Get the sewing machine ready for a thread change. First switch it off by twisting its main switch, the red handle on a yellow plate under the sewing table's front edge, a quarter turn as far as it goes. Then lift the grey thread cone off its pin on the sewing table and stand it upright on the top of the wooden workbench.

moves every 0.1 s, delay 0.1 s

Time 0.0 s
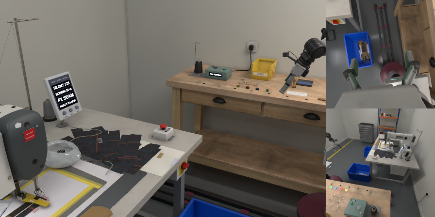C522 R656630639465588532549488586126e801557649

hold
R498504503498501500500
R496510509494502501500
R493519517489504502500
R490528524483505503497
R488535530480507505500
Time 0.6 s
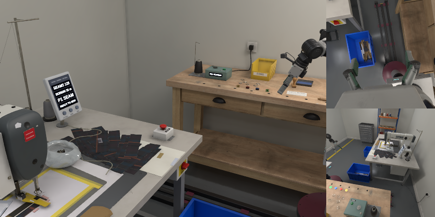C522 R655633643465590527551495586126e801557647

R486538533478508507493
R485539534478509509500
R484539534478509510496
R482538534479509511500
R481537533479510512495
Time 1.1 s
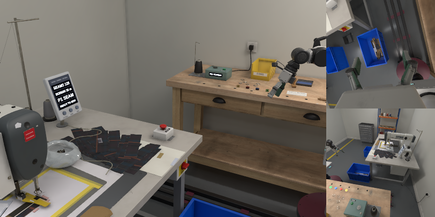C522 R649649656457590503559526577115e796555635

R479537530479511512500
R478538528479511512495
R475540524479511511500
R472541522480511511494
R467545516481513511500
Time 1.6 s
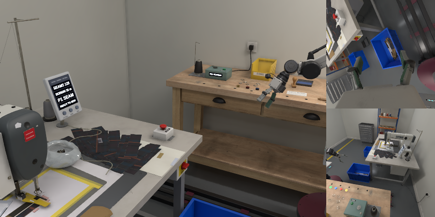C522 R640665667442580485562556555104e776551634

R461549509483515510493
R455551498486517509500
R451550487490518507493
R449546476494518506500
R448542468498518505493
